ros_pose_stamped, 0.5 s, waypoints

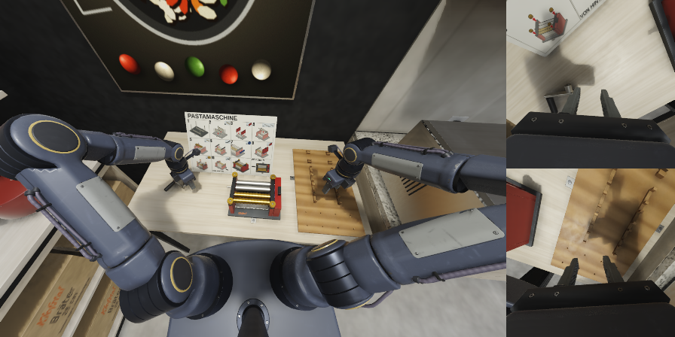R 345 -332 1002, 0 0 -100, 35 -94 0, 46. L 447 260 926, -1 -1 -100, -77 -64 1, 38. Base. Head -3 55. Camera 44 -5 1596, 57 -3 -82, -6 -100 0
right_pose: {position: {x: 0.3455, y: -0.3320, z: 1.0020}, orientation: {x: -0.984, y: -0.177, z: -0.001, w: 0.002}}
right_gripper: {position: 0.0461}
left_pose: {position: {x: 0.4472, y: 0.2597, z: 0.9260}, orientation: {x: 0.905, y: -0.426, z: -0.001, w: 0.004}}
left_gripper: {position: 0.0380}
base: {forward: 0.0000, left: 0.0000, turn_left: 0.000}
head: {pan: -0.060, tilt: 0.959}

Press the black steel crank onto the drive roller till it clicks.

right_pose: {position: {x: 0.3458, y: -0.3314, z: 1.0021}, orientation: {x: -0.984, y: -0.176, z: 0.000, w: 0.001}}
left_pose: {position: {x: 0.4775, y: 0.3096, z: 0.9022}, orientation: {x: 0.947, y: -0.321, z: -0.001, w: 0.002}}
base: {forward: 0.0000, left: -0.0001, turn_left: 0.000}
head: {pan: -0.058, tilt: 0.958}
